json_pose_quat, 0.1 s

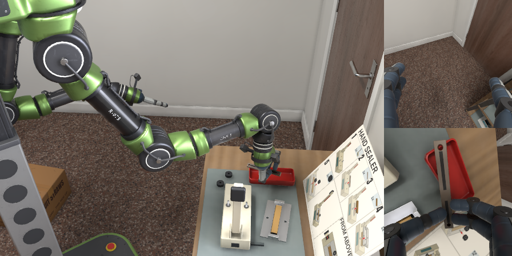R 628 -353 101, 44 9 -89, 80 42 44, 5, tips 0 -11 129, 12 11 131, -12 11 131. L 470 206 157, 78 26 -57, 31 -95 0, 126, tips 0 75 145, 12 -74 147, -12 -74 147. Base. Camera -88 -1039 1010, 41 69 -60, 84 -54 -3
{"right": {"position": [0.628, -0.353, 0.101], "rotation": [0.169, 0.516, 0.824, 0.160], "gripper": 0.005, "thumb": [0.000, -0.011, 0.129], "index": [0.012, 0.011, 0.131], "middle": [-0.012, 0.011, 0.131]}, "left": {"position": [0.470, 0.206, 0.157], "rotation": [0.074, -0.876, -0.140, -0.455], "gripper": 0.126, "thumb": [0.000, 0.075, 0.145], "index": [0.012, -0.074, 0.147], "middle": [-0.012, -0.074, 0.147]}, "base": [0.000, 0.000, 0.000]}

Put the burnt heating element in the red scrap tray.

{"right": {"position": [0.646, -0.349, 0.090], "rotation": [0.185, 0.672, 0.697, 0.171], "gripper": 0.000, "thumb": [0.000, -0.003, 0.124], "index": [0.012, 0.004, 0.127], "middle": [-0.012, 0.004, 0.127]}, "left": {"position": [0.470, 0.206, 0.156], "rotation": [0.074, -0.876, -0.140, -0.456]}}
